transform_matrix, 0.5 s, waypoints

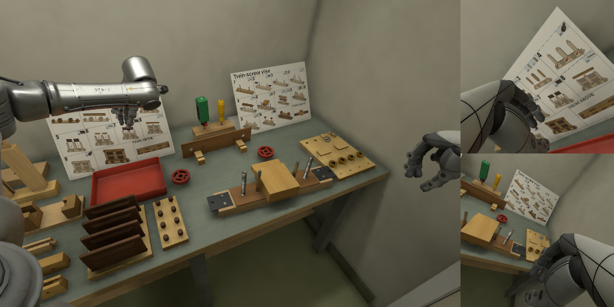R 574 -233 1121, 0 0 -100, 94 35 0, 21, tips 15 32 135, 25 69 136, 6 69 135, -11 44 71. L 633 610 1025, -30 17 -94, -50 -87 1, 25, tips 15 -30 134, 25 -71 135, 7 -71 135, -10 -43 72. Base. Head 20 41. Camera 134 38 1472, 70 25 -66, 34 -94 0
right matrix: -0.349 0.937 -0.003 0.574 0.937 0.349 -0.002 -0.233 -0.001 -0.003 -1.000 1.121; gripper: 0.021; thumb: 0.015 0.032 0.135; index: 0.025 0.069 0.136; middle: 0.006 0.069 0.135; ring: -0.011 0.044 0.071
left matrix: 0.812 -0.500 -0.301 0.633 -0.471 -0.866 0.167 0.610 -0.344 0.006 -0.939 1.025; gripper: 0.025; thumb: 0.015 -0.030 0.134; index: 0.025 -0.071 0.135; middle: 0.007 -0.071 0.135; ring: -0.010 -0.043 0.072
base: 0.000 0.000 0.000
head: 0.350 0.719

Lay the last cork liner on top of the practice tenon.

right matrix: -0.348 0.937 -0.004 0.575 0.937 0.348 0.006 -0.241 0.007 -0.001 -1.000 1.119; thumb: 0.016 0.032 0.134; index: 0.025 0.070 0.136
left matrix: 0.811 -0.501 -0.302 0.634 -0.470 -0.866 0.174 0.603 -0.349 0.001 -0.937 1.029; gripper: 0.026; thumb: 0.015 -0.029 0.135; index: 0.025 -0.072 0.136; middle: 0.007 -0.072 0.135
base: -0.003 -0.059 -0.229
head: 0.347 0.719
